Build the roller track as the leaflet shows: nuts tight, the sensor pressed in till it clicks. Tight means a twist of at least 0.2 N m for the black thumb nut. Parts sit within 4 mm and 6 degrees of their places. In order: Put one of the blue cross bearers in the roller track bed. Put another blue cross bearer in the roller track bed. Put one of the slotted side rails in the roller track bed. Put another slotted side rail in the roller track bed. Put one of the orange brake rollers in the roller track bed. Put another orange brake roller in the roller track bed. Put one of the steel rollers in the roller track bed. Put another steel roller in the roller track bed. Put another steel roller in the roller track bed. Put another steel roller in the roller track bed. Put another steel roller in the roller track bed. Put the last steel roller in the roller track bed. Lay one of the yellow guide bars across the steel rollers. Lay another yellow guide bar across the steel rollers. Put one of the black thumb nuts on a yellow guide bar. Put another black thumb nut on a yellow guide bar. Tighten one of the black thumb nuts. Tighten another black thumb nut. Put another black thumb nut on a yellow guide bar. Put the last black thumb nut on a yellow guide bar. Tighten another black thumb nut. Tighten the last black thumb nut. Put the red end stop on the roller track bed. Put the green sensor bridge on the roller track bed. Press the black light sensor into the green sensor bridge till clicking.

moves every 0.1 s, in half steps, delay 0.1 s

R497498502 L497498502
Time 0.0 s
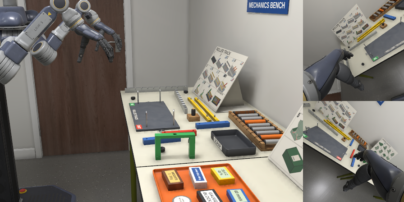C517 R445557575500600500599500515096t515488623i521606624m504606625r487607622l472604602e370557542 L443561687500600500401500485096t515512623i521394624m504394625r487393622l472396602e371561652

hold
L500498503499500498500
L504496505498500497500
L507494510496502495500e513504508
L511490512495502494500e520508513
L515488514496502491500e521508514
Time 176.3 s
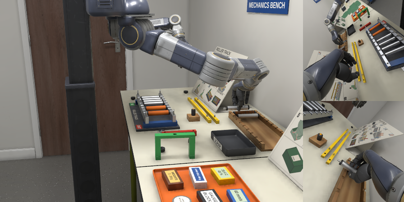C517 R585614605499599515487485598015t516531624i522561625m504561625r488559622l472558609e548555508 L535583687500600500468500595025t515474625i521433626m504433625r487432622l473431609e455541720

R399490528501498502500e494488482
R399490528e500482490
R397488529500498500500e505480496
R397488529e512474506
R397490529501498502500e518470514
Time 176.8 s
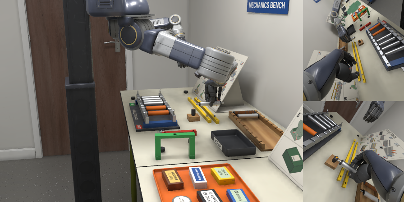C517 R557611613498599515486485598015t516531624i522561625m504561625r488559622l472558609e549549506 L535583687500600500468500595025t515474625i521433626m504433625r487432622l473431609e455541720

R399490528
R399488528500498500500
R396488528500498500500
R396490528501498502500
R396490528
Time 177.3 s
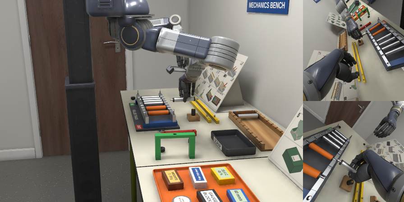C517 R528608621498599515483485597015t516531624i522561626m504561625r488559622l472558609e554548515 L535583687500600500468500595025t515474625i521433626m504433625r487432622l473431609e455541720

R399488528
R406492528500498500500
R422506523
R441522514
R466530505
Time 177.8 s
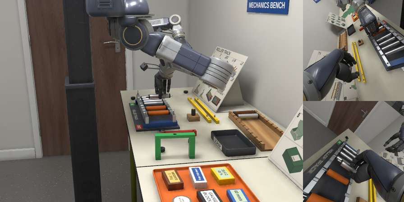C517 R504608628497599515482484597015t516531624i522561626m504561625r488559622l472558609e551567529 L535583687500600500468500595025t515474625i521433626m504433625r487432622l473431609e455541720

R490528500
R499518498
hold
hold
Ri499491497r500497499
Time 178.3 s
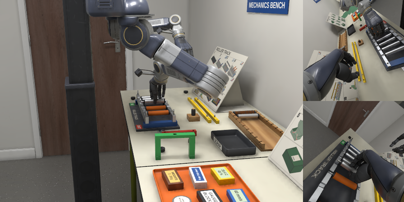C517 R501613629497599515482484597015t516531624i522561626m504561625r488559622l472558609e549570529 L535583687500600500468500595025t515474625i521433626m504433625r487432622l473431609e455541720

hold
R499498496
hold
hold
R499502498
R499504498500498500500
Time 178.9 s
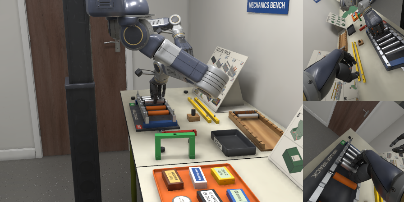C517 R501613629497599515482484597015t516531624i521561625m504560625r487558621l472558609e549570529 L535583687500600500468500595025t515474625i521433626m504433625r487432622l473431609e455541720

R499504496500496500500t499514496
R499504496500496500500
R500504497500496500500
R500506497
R499510498
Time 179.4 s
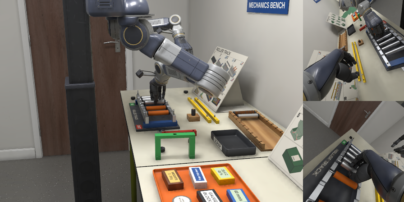C517 R501615629496599515479485597015t515530624i521561625m504560625r487558621l472558609e550568529 L535583687500600500468500595025t515474625i521433626m504433625r487432622l473431609e455541720

R499512498
R498514497
R498514497e499500498
R499508498
hold
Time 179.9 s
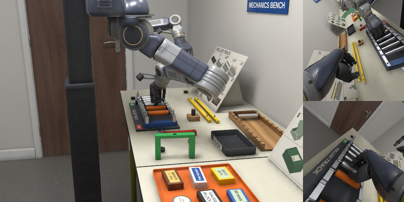C517 R501618629496599515479484597015t515531624i521561625m504560625r487558621l472558609e549569528 L535583687500600500468500595025t515474625i521433626m504433625r487432622l473431609e455541720

R498500497
hold
hold
Rt500507498i500495498m500498499r500498499
Rt501500500i500499500m500499500r500499500
Rt500498500i500502500m500502500r500502500l500502500
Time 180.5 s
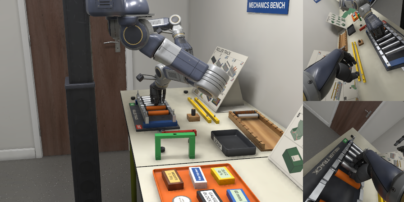C517 R501618629496599515479484597015t515530624i521561625m504561625r487558621l472558609e549569528 L535583687500600500468500595025t515474625i521433626m504433625r487432622l473431609e455541720

Rt500497500i500503500m500503500r500503500l500503500
Rr500503500l500503500
hold
Rm500501500
Rt500496501m500501500
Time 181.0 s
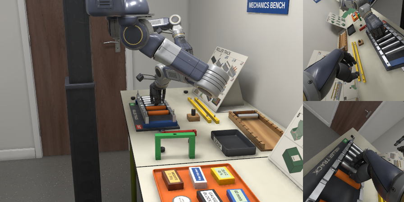C517 R501618629496599515479485597018t515530623i521564625m504563625r487562622l472561609e549569528 L535583687500600500468500595025t515474625i521433626m504433625r487432622l473431609e455541720

Rt500495501
Rt500494501
Rm500501500
Rt500494501
Rt501493501
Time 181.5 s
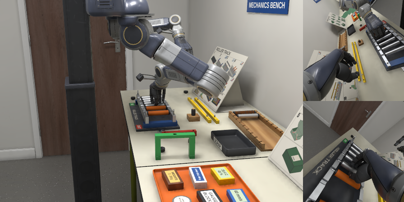C517 R501618629496599515479485597019t515530623i521564625m504563625r487562622l472561609e549569529 L535583687500600500468500595025t515474625i521433626m504433625r487432622l473431609e455541720

R499492496t501485501i500509500m500511501r500510500l501510500
R502474496t501482501m501513501l501511500
R521460492t500482500i500507500m500508500r500510500l500510500
R554454485502502499500t500484500m500501500l500507500
R580462480t499493500
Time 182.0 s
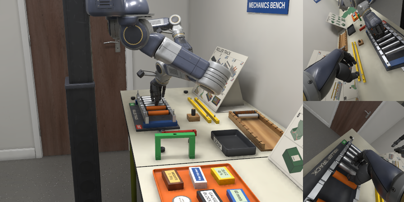C517 R505612628496599515479485597044t516515624i521573625m504575625r487572622l473572609e553561526 L535583687500600500468500595025t515474625i521433626m504433625r487432622l473431609e455541720

R594482480500502500500t500506501
R602496479t500510501
R602504479500502500500
R602508479500504500500
R602510479
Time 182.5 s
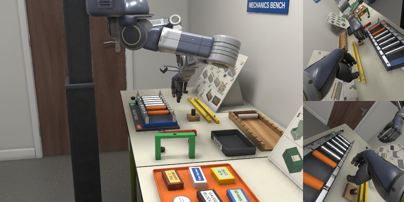C517 R532609623497599515481485597038t516520625i521573625m504573625r487573622l473575609e556540516 L536583687500600500468500595025t515474625i521433626m504433625r487432622l473431609e455541720

R601512478501502502500
R599512476503502500500
R599512476502502499500e485540486
R601512478499502498500e494528502
R600510480499502498500e498526511
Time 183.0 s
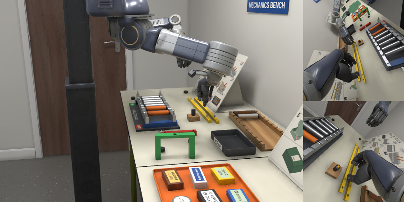C517 R561613617497599516484484597037t516520625i521573625m504573625r487573622l473575609e552549511 L535583687500600500468500595025t515474625i521433626m504433625r487432622l473431609e455541720

R599512479500504500500e502526519
R599512479e505522526
R601512478499502498500e509516536
R597512480499502498500e512512543
R593512481500504497500e516508548
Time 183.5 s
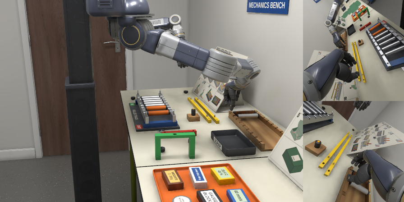C517 R590616612497599516486484598037t516520625i521573625m504573625r487573622l473575609e553555519 L536583687500600500468500595025t515474625i521433626m504433625r487432622l473431609e455541720

R572512484
R543516488
R520516493
R505508496
hold
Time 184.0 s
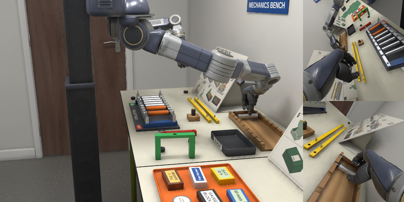C517 R604620609498599516487484598037t516520625i521573625m504573625r487573622l473575609e555557526 L536583687500600500468500595025t515474625i521433626m504433625r487432622l473431609e455541720

hold
hold
hold
R497510500t499506500i500495500m500495500r500495500l500496500
R497520500498500501500
R497524500t500506500i500495500m500495500r500495500
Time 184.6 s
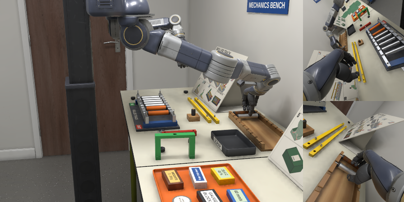C517 R604622609498599516488484598033t515523625i521570626m504571625r487571622l473573610e555558527 L535583687500600500468500595025t515474625i521433626m504433625r487432622l473431609e455541720

R497520500t500506500i500495500m500495500r500495500l500496500
Rt500506500i500495500m500495500r500495500l500495500
R498502497t500505500i500495500m500495500r500495500
Rt500506500i500494500m500494500r500495500l500495500
Rt500501500i500499500m500494500r500495500l500495500
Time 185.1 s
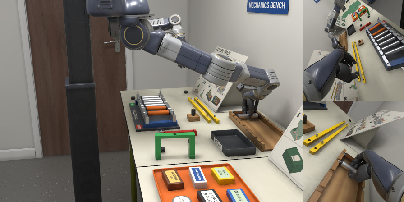C517 R604626609498599515488485598018t515531625i521564626m504563626r487563622l473567610e555559529 L535583687500600500468500595025t515474625i521433626m504433625r487432622l473431609e455541720

Rt500506498i500497499m500499499r500495500l500493500
R499500498t501513496i499495498m500499498r500496500
Rt502519493i499491497m501497497r500497499
Rt502519494r501496499
Ri500490497m500495499l500499500
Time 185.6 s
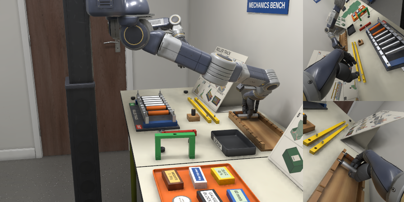C517 R604626609498599515487485598015t515532624i521562625m504562625r487561622l473559610e555559529 L535583687500600500468500595025t515474625i521433626m504433625r487432622l473431609e455541720

Rt501518494
R499496498r500496498
R496480498
R492462499
R469446498e501470462
R442440499e495466444
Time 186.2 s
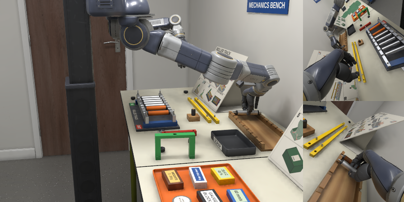C517 R601619609498599515488485598015t516532625i521562626m503562626r487559621l473559610e555556524 L536583687500600500468500595025t515474625i521433626m504433625r487432622l473431609e455541720

R419452498e487474440
R404468502500498500500e481482444
R397482502e481486452
R397490502e483488460
R397494502501498502500e485486466
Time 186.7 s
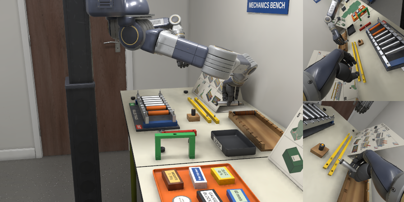C517 R576611610498599515487485598015t516532625i521562626m503562626r487559621l473559610e550550508 L535583687500600500468500595025t515474625i521433626m504433625r487432622l473431609e455541720

R394496502e488484474
R394500502500498500500e493480480
R396498500500496500500e499472488
R396498500e505466496
R397500502e513460510
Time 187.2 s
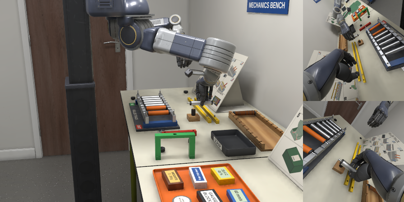C517 R547611610498599515485485598015t516532625i521562626m503562626r487559621l473559610e549542503 L535583687500600500468500595025t515474625i521433626m504433625r487432622l473431609e455541720

R395500503e515470516
R394500502500498503500t499518494m501496498r501498499
R391500501500496503500
R396498500
R404498502
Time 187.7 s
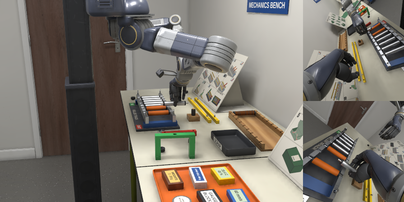C517 R518611611496599515483485597015t515532625i521562626m504562625r488560621l473559610e548549505 L535583687500600500468500595025t515474625i521433626m504433625r487432622l473431609e455541720

R416502500
R440508500500498500500
R467514499
R486512501
R496504498
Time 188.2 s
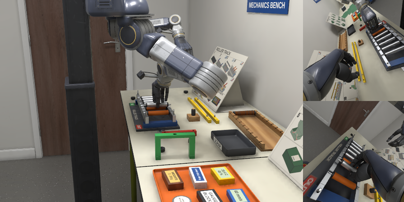C517 R504613611496599515483485597015t515532625i521562626m504562625r488560621l473559610e543565507 L535583687500600500468500595025t515474625i521433626m504433625r487432622l473431609e455541720

hold
R499498498502500499500
hold
hold
hold
R499502498500498500500
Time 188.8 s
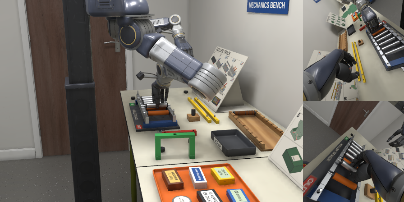C517 R504613611497599515482485597015t515532625i521562626m504562625r488560621l473559610e542565507 L535583687500600500468500595025t515474625i521433626m504433625r487432622l473431609e455541720

R499504496
R499504496500496497500
R500504497r500499500
R499506498502498499500
R498508497502498499500
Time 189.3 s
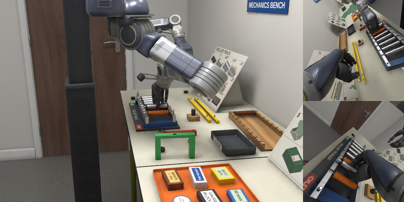C517 R504615611497599515480484597015t515532624i521562626m504562625r488561622l473559610e543564507 L535583687500600500468500595025t515474625i521433626m504433625r487432622l473431609e455541720

R498510497t500517494r500497499
R499512498
R499514498
R499516498
hold
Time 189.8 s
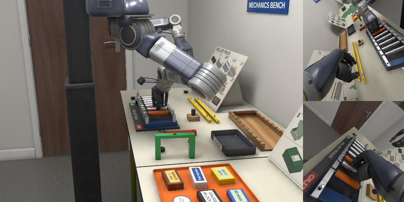C517 R504619611498599516479484596015t515532624i521562626m504562625r487560622l473559610e542565506 L535583687500600500468500595025t515474625i521433626m504433625r487432622l473431609e455541720

hold
hold
hold
hold
Rt500509497i500495498m500498499r500499500
Rt500499500i500499500m500499500r500499500
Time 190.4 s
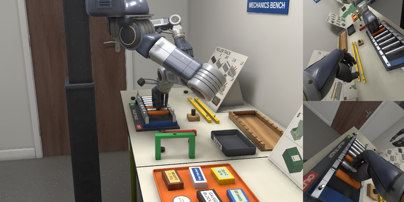C517 R504619611498599516479484596015t515532624i521562626m504562625r487560622l473559610e542565506 L535583687500600500468500595025t515474625i521433626m504433625r487432622l473431609e455541720

Rt500499500i500502500m500502500r500502500l500502500
Rt500498500i500503500m500503500r500503500l500503500
R498502497t500497500i500503500m500504500r500504500l500504500
hold
hold
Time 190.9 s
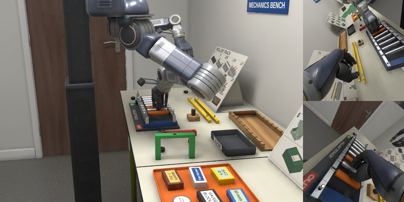C517 R504619611498599516479484596019t515531624i521565626m504564625r487563622l473562610e542565506 L535583687500600500468500595025t515474625i521433626m504433625r487432622l473431609e455541720

Rt500496500m500503500
Rm500503501
Rt500495501
Rt500494501m500503501
Rm500504501
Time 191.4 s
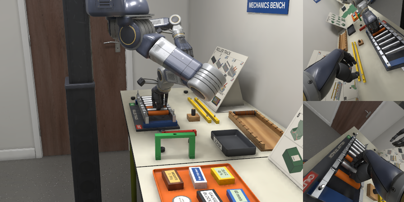C517 R504618611498599516479484596020t515531624i521566626m504565625r487564622l472563610e542565506 L535583687500600500468500595025t515474625i521433626m504433625r487432622l473431609e455541720

Rt500493501
hold
Rt500492501
Rm500504502
Rt500492501m501505502
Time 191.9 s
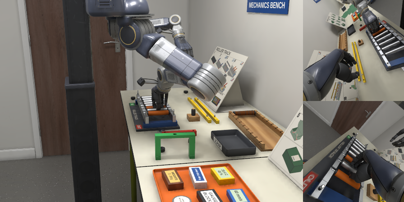C517 R504618611498599516479484596021t515530624i521566626m504565624r487564622l472563610e542565506 L535583687500600500468500595025t515474625i521433626m504433625r487432622l473431609e455541720

Rt500492501
hold
R498504497t500491502m500505502
hold
hold
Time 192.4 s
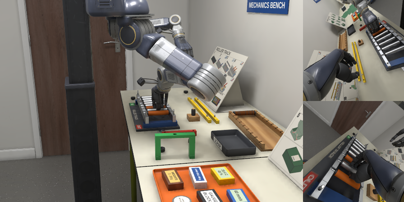C517 R504618611498599516479484596021t515529624i521566626m505565625r487564622l472563610e542565506 L535583687500600500468500595025t515474625i521433626m504433625r487432622l473431609e455541720

Rt500491501m500506502
hold
Rt500490501
R499500496 L498494497
R499488496m499507502e504480502 L498482497e503488500
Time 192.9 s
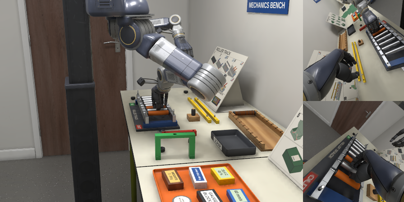C517 R504618611498599516479484596022t515529624i521566626m505565625r487564622l472563610e542565506 L535583687500600500468500595025t515474625i521433626m504433625r487432622l473431609e455541720

R499472496t500490501e504464502 L499466498e503470500
R498460497m499500500e503458500 L499458498e503460500
R498458497t500499500m500495499r500502500l500503500e501458502 L498456497e503462500
R499464498t500506499l500506500e500462500 L498464497e503464500
R499480498t500508499m500496499l500505500e498474501 L499480498e502476499
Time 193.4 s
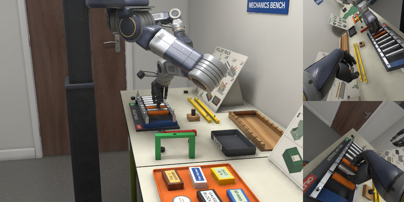C517 R504609611498599516479484596032t515520625i521566626m504568626r487565622l472564610e542555506 L535573687500600500468500595025t515474625i521433626m504433625r487432622l473431609e455531720

Re500490500 L499494498
hold
hold
Rt500501500
hold
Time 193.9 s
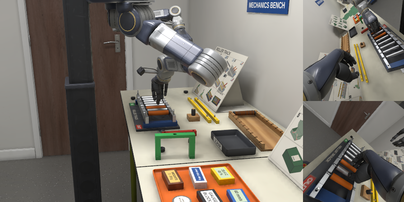C517 R504608611498599516479484596023t515527624i521566626m504565626r487566622l472568610e542554506 L535572687500600500468500595025t515474625i521433626m504433625r487432622l473431609e455530720

B497502499
B488508497
B477516495
B467523492
B459528490
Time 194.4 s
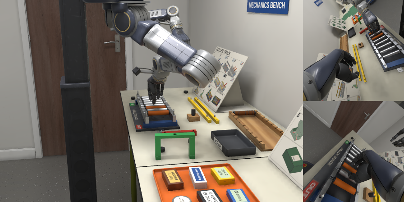C517 R495608613497599516481484597023t515528624i521566626m504565626r487566622l472568610e530554509 L527572689500600500469500595025t515474625i521433626m504433625r487432622l473431609e446530724

B453532489
B451534489
R503500500 B452534488
B455531489
B460527490
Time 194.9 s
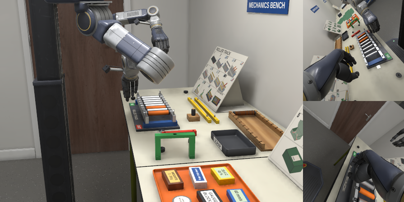C517 R465607625499599516485484598023t515528624i521566626m504565626r487566622l472568610e497554518 L501572699500600500474500596025t515474625i521433626m504433625r487432622l473431609e423530737

B468522492
B477516495
B488508498
hold
hold
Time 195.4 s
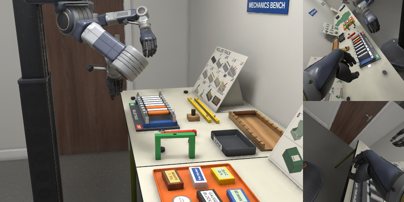C517 R453607629499599516486484598023t515528624i521566626m504565626r487566622l472568610e484553522 L490572703501600500475501597025t515474625i521433626m504433625r487432622l473431609e414530742

hold
hold
hold
hold
hold
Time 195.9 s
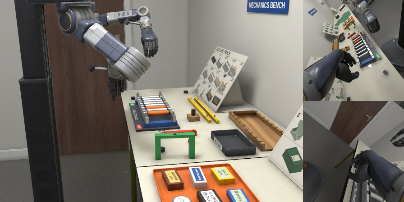C517 R454607629499599516486484598023t515528624i521566626m504565626r487566622l472568610e484554522 L491572702500600500475500597025t515474625i521433626m504433625r487432622l473431609e413530742

hold
hold
hold
hold
hold
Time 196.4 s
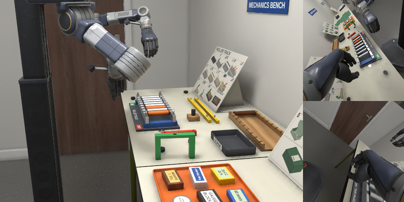C517 R454608629499599516486484598023t515528624i521566626m504565626r487566622l472568610e484554522 L491572702500600500475500597025t515474625i521433626m504433625r487432622l473431609e413530742

hold
hold
hold
R516500501500506500500t500499500m500501500r500501500
R536500505498514501500
R560500510498524504500
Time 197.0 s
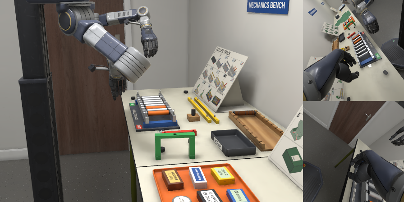C517 R458608630499599515492485598024t515527624i521566626m504566626r487567622l472568610e484554522 L491572702500600500475500597025t515474625i521433626m504433625r487432622l473431609e413530742

R580502513496530505500
R591502515495534504500
R594502515495536504500
R594502515495536504500
R594502515497536502500
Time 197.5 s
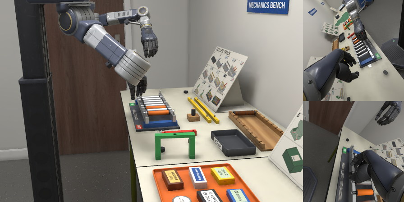C517 R483608634499599511524489596024t515527624i521566626m504566626r487567622l472568610e484557525 L491572702500600500475500597025t515474625i521433626m504433625r487432622l473431609e413530742

R594502515497536502500e511512529
R596502516496536501500e518508534
R595502517496536501500e517510540
R594502515496536501500e518508541
R594500515496536501500e521504544
